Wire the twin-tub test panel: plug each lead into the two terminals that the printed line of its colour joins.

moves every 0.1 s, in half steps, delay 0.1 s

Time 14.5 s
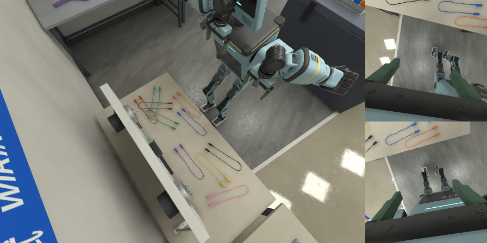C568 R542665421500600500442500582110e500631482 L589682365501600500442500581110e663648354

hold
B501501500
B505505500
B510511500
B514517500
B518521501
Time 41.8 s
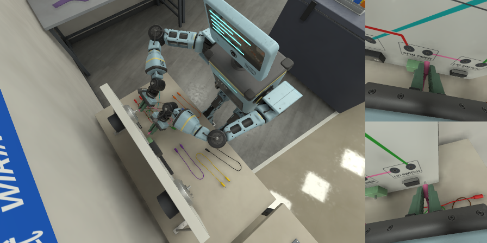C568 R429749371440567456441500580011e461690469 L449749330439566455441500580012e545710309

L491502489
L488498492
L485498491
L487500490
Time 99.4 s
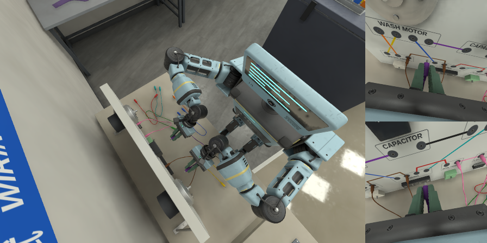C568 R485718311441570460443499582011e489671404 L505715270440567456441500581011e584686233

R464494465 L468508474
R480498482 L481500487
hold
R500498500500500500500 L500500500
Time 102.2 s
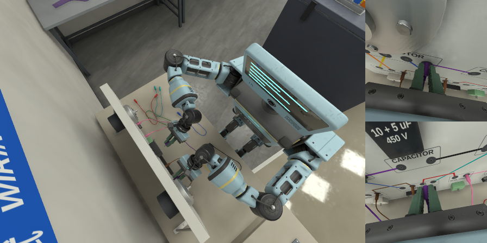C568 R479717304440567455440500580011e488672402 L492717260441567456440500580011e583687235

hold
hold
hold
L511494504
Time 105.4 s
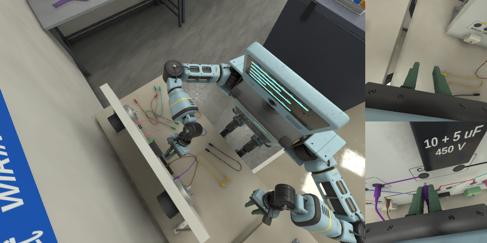C568 R478717286440567455440500580011e488672383 L579724227468591472434500575030e664689209

R485498489e502492493
R485498489e502494490 Le500496500
R485498489
R483498486
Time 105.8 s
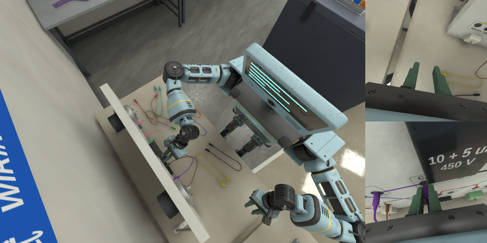C568 R475717284440567456440500580011e488671382 L579724227468591472434500575030e664689209

R485498489
hold
R492498494
hold
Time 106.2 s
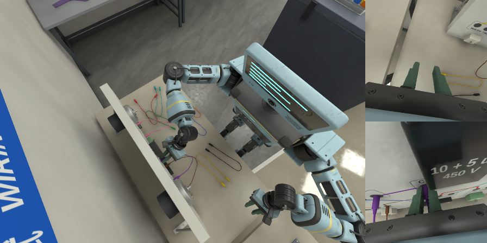C568 R473717283441568456440500580011e488671381 L579724227468591472434500575030e665688209

hold
R497498497
R503498500
hold
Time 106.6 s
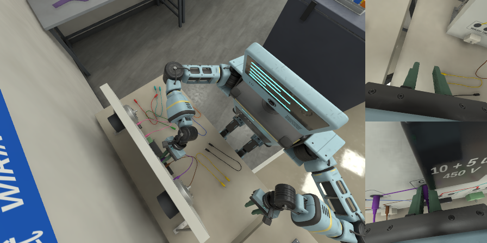C568 R473717283441567456440500580011e488671382 L579724227468591472434500575030e665688209

R503498500
hold
hold
R503498500500500500519
hold
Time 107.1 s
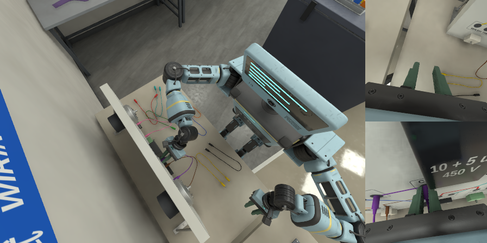C568 R473717283440567456440500580011e488672382 L579724227468591472434500575030e665688209

hold
hold
R503498503
R517484517 L500500500
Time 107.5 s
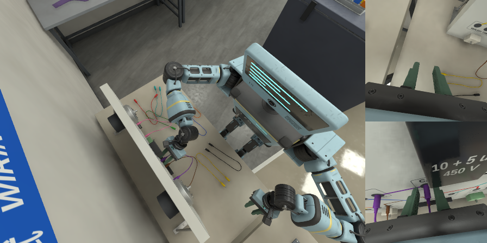C568 R474717283440567455440500580030e488671382 L579724227468591472434500575030e665688209

R533468537
R546462563505502496500e503472544
R550470583508502491500e504472556
R546486597510504487500e506480570 Le503496500
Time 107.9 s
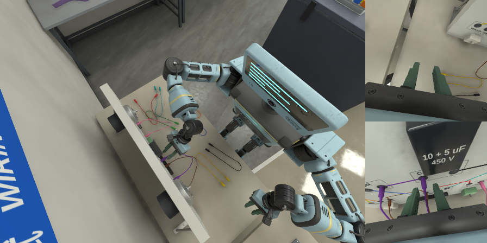C568 R480711291441568456441500580030e489668388 L579724227468591472434500575030e665688209

R537504605512504483500e507496577
R528520607515506480500e506508583
R521526607513506481500e511514586
R513536608515506480500e514526589
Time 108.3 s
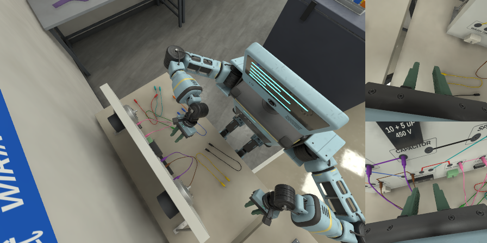C568 R489711313448578464443500582030e490666405 L579724227468591472434500575030e665688209

R508540607515506480500e519532593
R500542604513504481500e528534591
R495542595512504483500
R491530572510504487500
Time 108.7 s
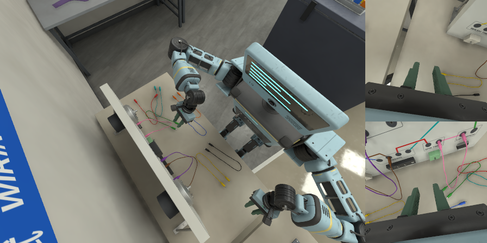C568 R491720339460588475446500584030e497675430 L579724227468591472434500575030e665688209

R488516546505502493500
R491508523
hold
hold
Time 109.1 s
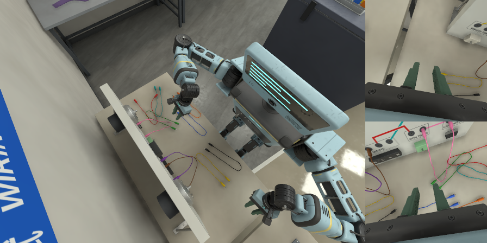C568 R489724348464590477447500585030e500678436 L579724227468591472434500575030e665688209

hold
hold
hold
R499498498
hold
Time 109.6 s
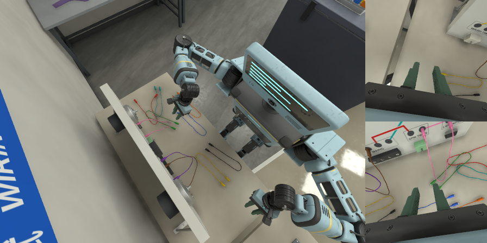C568 R489724348464590478447500585030e500678436 L579724227468591472434500575030e665688209

hold
hold
B498502500
B493508500
B487517500
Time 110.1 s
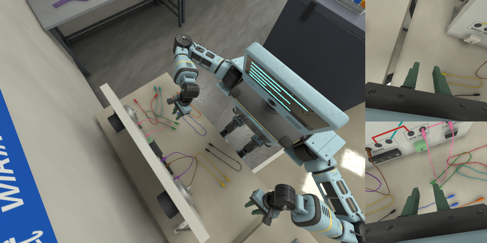C568 R489724348464591478447500585030e500678436 L579724227469591472434500575030e665688209

B482524501
B479527501
B479527501
B483523500
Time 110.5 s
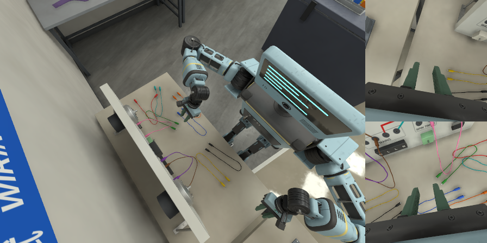C568 R503723343464590478447500585030e511678433 L593724223468591472434500575030e677688206

B489515500
B495507500
hold
hold
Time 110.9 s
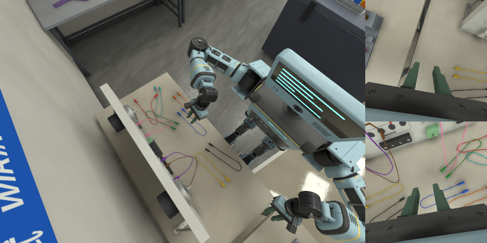C568 R510723341463590478447500585030e520678430 L600724221468591472434500575030e686688204

hold
hold
hold
R501488479500494500500
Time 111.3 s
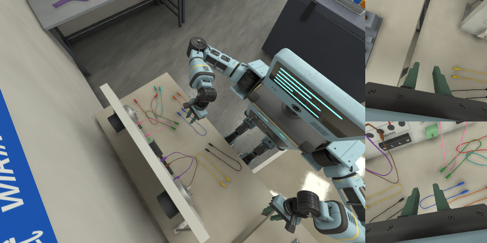C568 R509723342464590478447500585030e520678430 L600724221468591472434500575030e685688204

R497478456498488501500
R499476439498478504500
R501482429498468504500
R504486427497464503500
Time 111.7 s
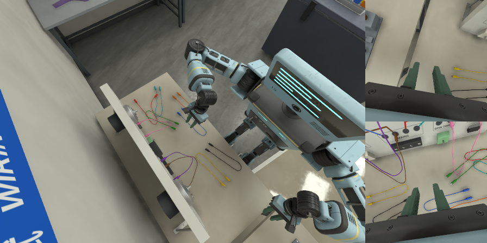C568 R509719331465590472437499578030e516675424 L600724221468591472434500575030e685688204

R507490427495464504500
R513496427495464504500e486490455
R519500428495464504500e486488455
R521502431494464502500
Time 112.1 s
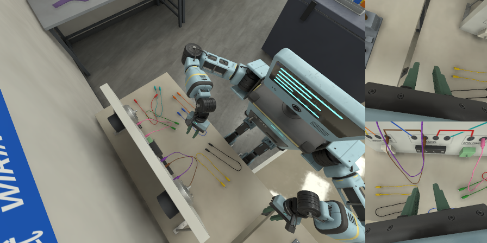C568 R511718315472588461418499557030e512673413 L600724221468591472434500575030e685687204

R525506433496464501500
R529508435496464501500
R530512436494462502500
R536516440494464502500e492506455
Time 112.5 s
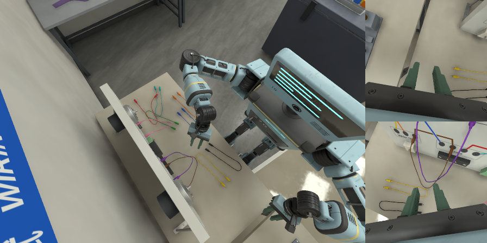C568 R517719300483586452405500532030e509673403 L600724221468591472434500575030e685687204

R540520444494464499500e493508457
R542522447494464499500e493516459
R545526450493464501500e494518458
R550530454494464499500e496516457
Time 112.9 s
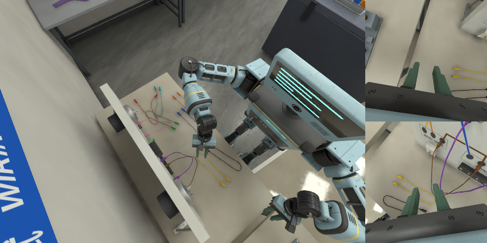C568 R526724288497584446400500505030e508675393 L600724221468591472434500575030e685687204

R550532457494464499500
R552536460494464499500
R555542466496464498500
R558544470495464497500
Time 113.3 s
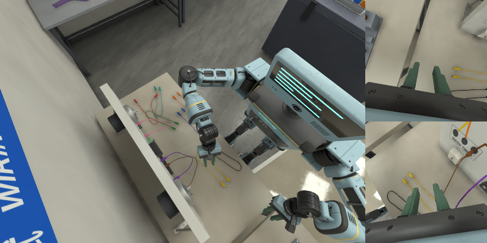C568 R539733277515582444403500474030e507682381 L600724221468591472434500575030e685687204

R558548473495464497500
R558552479493464498500
R559556483495464497500e505538462
R561562489496466498500
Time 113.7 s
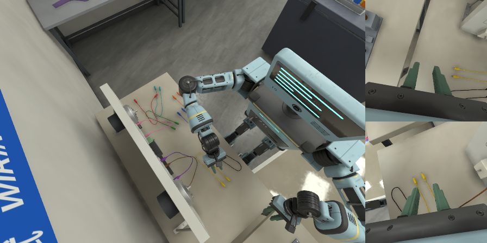C568 R550743273530579446413500451030e507689375 L600724221468591472434500575030e685687204

R558566492496468498500
R553570495497472497500
R546574496497478497500
R530564496499488498500e512536480
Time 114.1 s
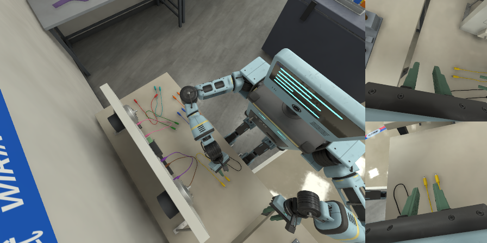C568 R562758271543577453426500433030e509699367 L600724221468591472434500575030e685688204

R516546497
R506524498
hold
hold
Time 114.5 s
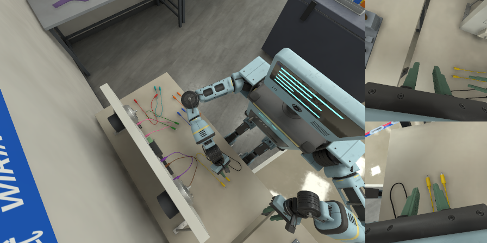C568 R566766270545577454428500430030e511706364 L600724221468591472434500575030e685687204

hold
R514516483492500494500
R529536466486502486500
R527556467486502486500
R518564475490502490500
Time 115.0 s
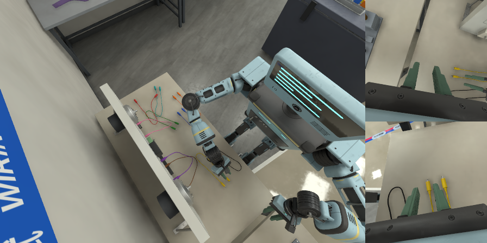C568 R569770267548572450428500431030e513711362 L600724221468591472434500575030e685687204

R511556485493500495500e516542492
R503538495e511522494
R500520500
hold
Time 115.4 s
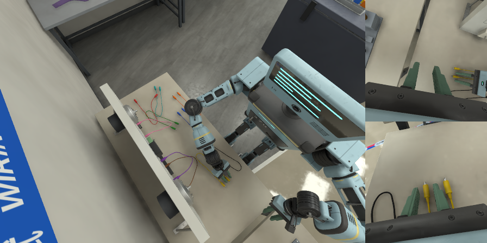C568 R571783263551567446428499431030e517721361 L600724221468591472434500575030e685687204

hold
hold
R500502500502500499470
hold
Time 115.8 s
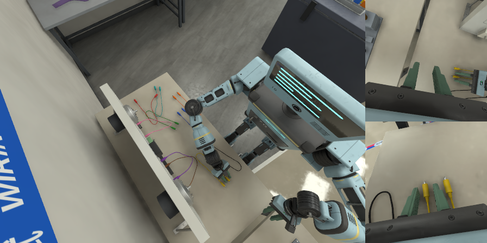C568 R571783263551567446428499431030e517721361 L600724221468591472434500575030e685687204

R501502502
hold
hold
hold
R504472502 L499498498500500500503
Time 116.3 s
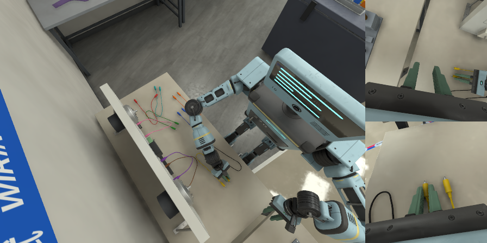C568 R571783263551567446428500431012e517722361 L600724221468591472434500575030e685687204

R504440502501502502500 L496496498500500500507
R503414500500508503500 L493496498
R508406504500516500500 L489500496502498499503
R510406502500526500500 L486502493505494496500
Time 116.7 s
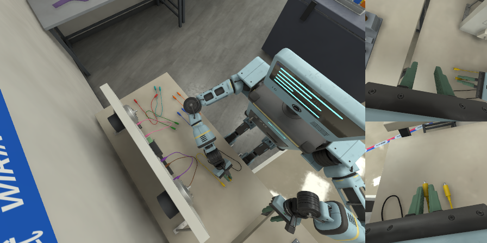C568 R572771263549567445426499433012e514715361 L599723221468591472434500575037e685687204

R508412501500532500500 L486504493506490492504
R507418499500536500500 L486506493508488491500
R507424499500538500500 L485506494509486492500
R506428498499538498500 L485508494511484491500
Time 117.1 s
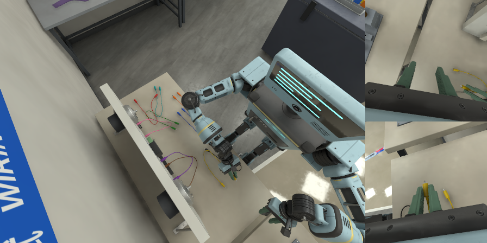C568 R574751264536567435413499451012e511707363 L596724219475593474429500570044e679687202

R503430497499538498500e504486479 L485508494511484491500
R500432497499538498500e506478469 L485508494511486491500
R500434497500538500500 L483510496512486490500
R499436496500538500500 L483512496512484490500
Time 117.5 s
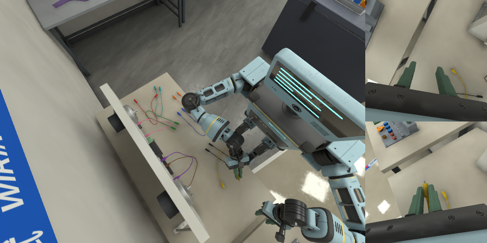C568 R575736263516567427402499478012e512704358 L592726218484597480421500561044e672688202

R496434493500536500500 L483512496514482491500
R496434493500536500500 L482514500515480490500
R495432491500538500500e522448448 L480514501518480490500
R491428489500538500500e525442448 L479518499521478491500
